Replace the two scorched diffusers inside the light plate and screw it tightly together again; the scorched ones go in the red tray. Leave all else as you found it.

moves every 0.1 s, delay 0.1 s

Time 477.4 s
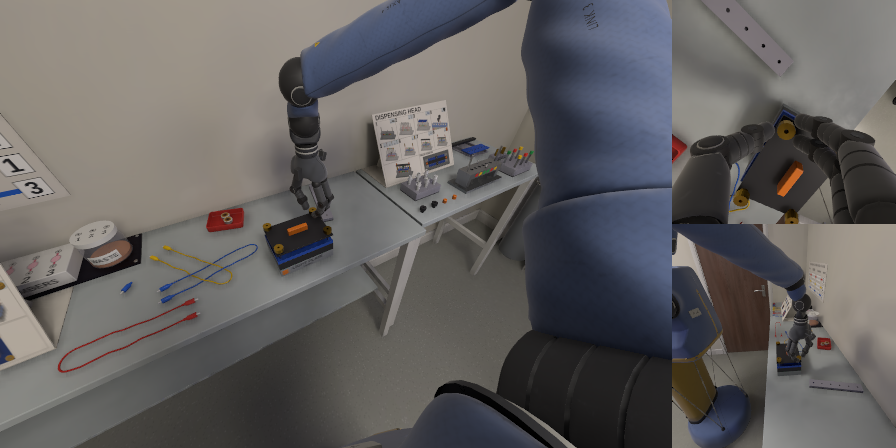C541 R481615403500600500588500453025t500476676i515523678m485523678e576481374

R499499497500452500500
R499498497500451500500
R499498498500451500500e492489494
R500498498500452500500
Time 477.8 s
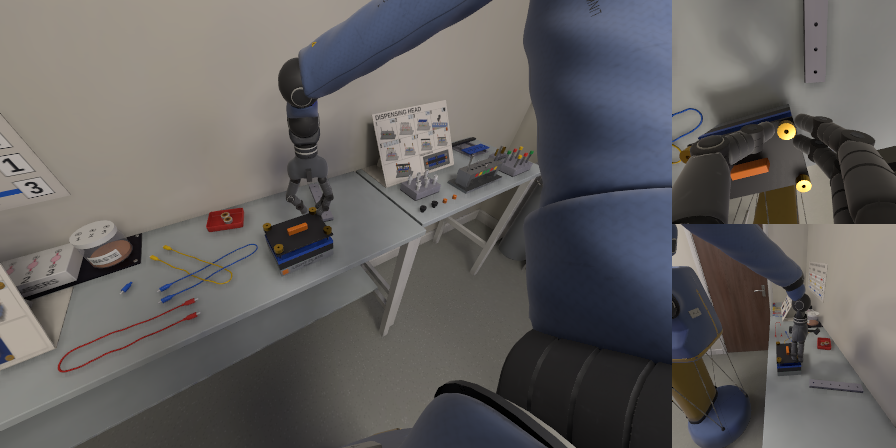C541 R481615403500600500596500526025t500476676i515523678m485523678e573476372

R500498497500452500500
R500498498500451500500e491489494
R501499498500451500500
R501498498500451500500e491489493
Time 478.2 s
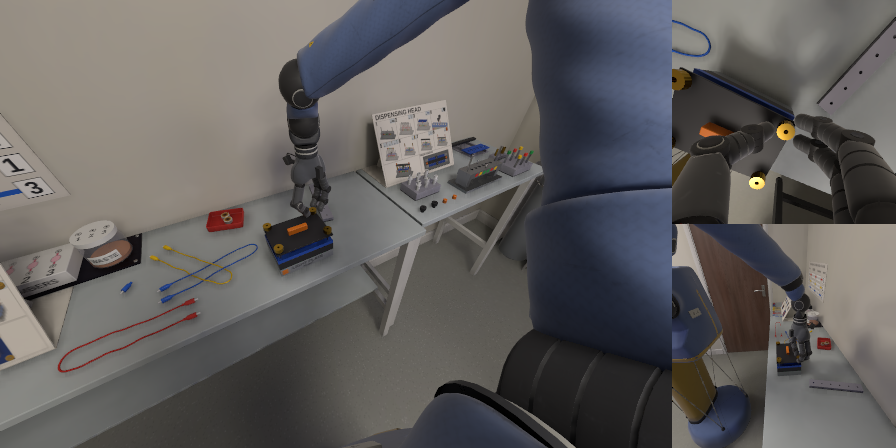C541 R481615402500600500552500585025t500476676i515523678m485523678e569470368

R501498498500456500500
R500498498500475500500
R499498499500492500500
hold
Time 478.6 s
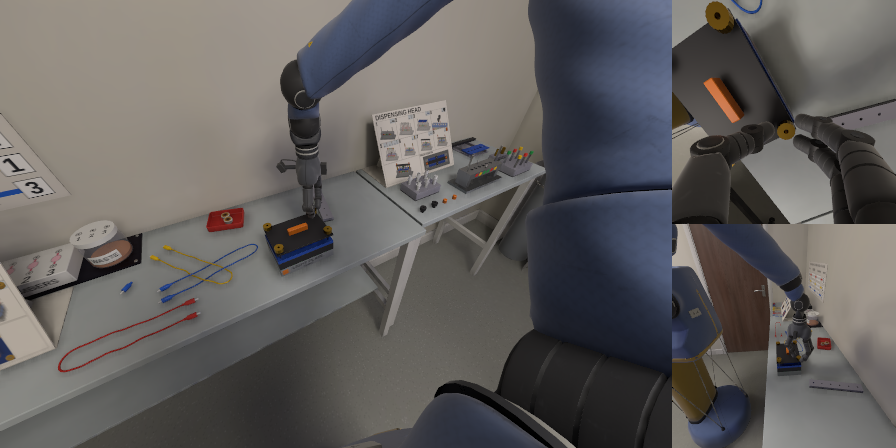C541 R482615402500600500504500600025t500476676i515523678m485523678e566466365

R500499499
Rt500504500i500495500m500494499
R499500498500501500500
R499500498500502500500t500504500m500494500e505511508
R499500499500503500500t500504500i500495500m500495500e509514510
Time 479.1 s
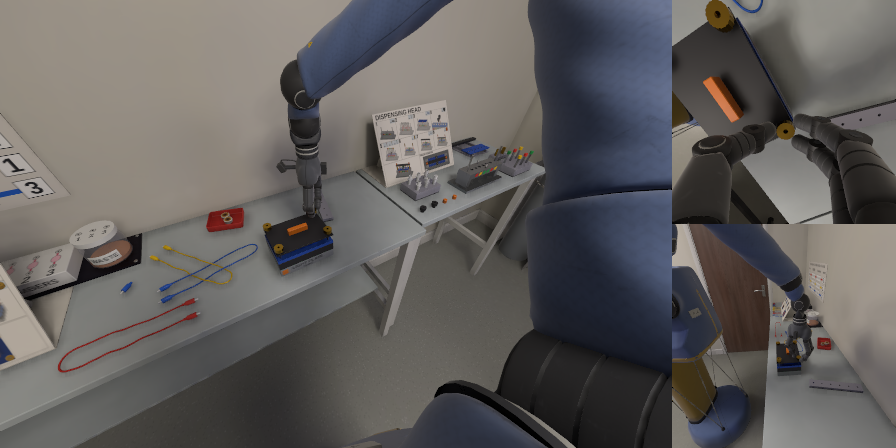C541 R482615402500600500504500600019t500479676i515520678m485520678e565466365

R500500499500503500500t500499500i500495500m500501500e508513509
R499499499500502500500t500499500i500495500e507512508
R499499499500507500500t500503499i500499499m500497499e507513508
R499499498500524500500t500508497i500497498m500493498
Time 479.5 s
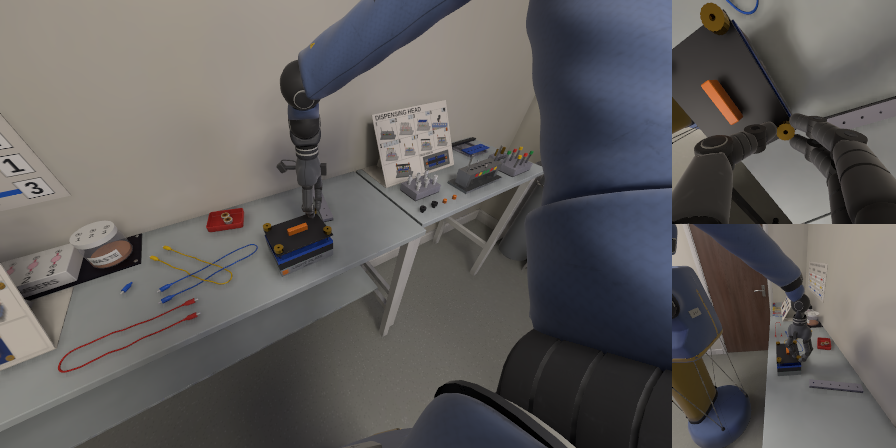C541 R482616402500600500508500600017t500479677i515516678m485519678e569471369

R499499498500541500500t500506498i500500499m500495499
R499499499501548500500i500498499m500495499
R499499500501549500500t500506498i500496498m500494498e505514508
R499499499500548500500t500507498i500495498m500493498
